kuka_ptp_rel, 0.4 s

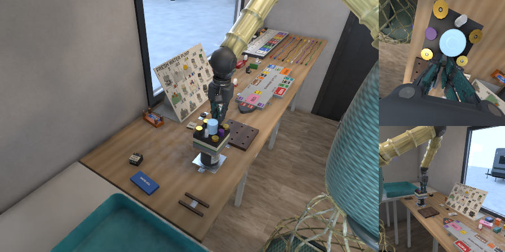R joints 124 15 49 119 -69 -50 -16, 577 39 198, 0 0 -100, 98 18 0, 11. Torso joints 710. Base. Camera 193 676 744, 50 -60 -63, -77 -64 0

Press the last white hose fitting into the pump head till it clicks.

PTP_REL {A1 -0.66, A2 -0.50, A3 -0.68, A4 -0.32, A5 -0.62, A6 0.76, A7 0.21}
GRIP(0.0)
